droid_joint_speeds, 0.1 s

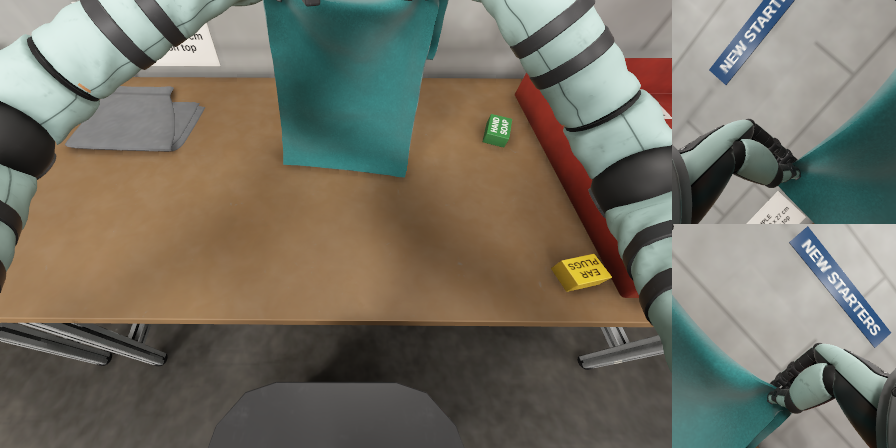R joints 75 37 -29 89 43 -87 68, 700 -141 1159, 57 0 -82, 82 2 57, 0, tips 13 29 105, 18 42 105, 3 41 106. L joints 87 40 -50 86 46 -82 83, 703 89 1156, 58 0 -81, -81 3 -58, 0, tips 13 -29 105, 18 -41 105, 4 -43 106. Torso joints 232. Base. Head 0 49. Camera 143 0 1343, 55 0 -84, 0 -100 0

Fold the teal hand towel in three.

[0.22, -0.04, -0.03, -0.39, -0.13, 0.33, -0.21, 1.00, 0.000, 0.000, 0.000, 0.000, 0.000, 0.000, 0.000, 0.000, 0.000, 0.15, -0.11, -0.01, -0.44, -0.16, 0.36, -0.24, 1.00, 0.000, 0.000, 0.000, 0.000, 0.000, 0.000, 0.000, 0.000, 0.000, 0.000, 0.000, 0.000, 0.00, 0.00, 0.00]
